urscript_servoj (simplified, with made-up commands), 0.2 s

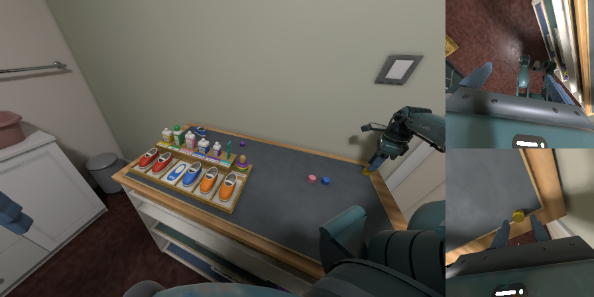R joints 118 89 -127 41 -82 84 -75, 257 -777 56, 2 0 -100, 43 -90 0, 43. L joints 119 61 -88 123 117 -105 66, 329 237 252, 0 0 -100, 0 -100 0, 110. Torso joints 328. Base. Camera 109 -37 462, 73 -35 -59, -43 -90 0
right: servoj([2.0656, 1.5593, -2.2239, 0.7113, -1.4331, 1.4640, -1.3020])
right: rq_move(155)
left: servoj([2.0749, 1.0727, -1.5310, 2.1491, 2.0487, -1.8314, 1.1457])
left: rq_move(0)
set_torso([0.328])
set_base([0.000, 0.000, 0.0000])

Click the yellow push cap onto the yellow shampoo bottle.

right: servoj([2.0232, 1.5596, -2.2478, 0.7201, -1.3843, 1.4198, -1.2995])
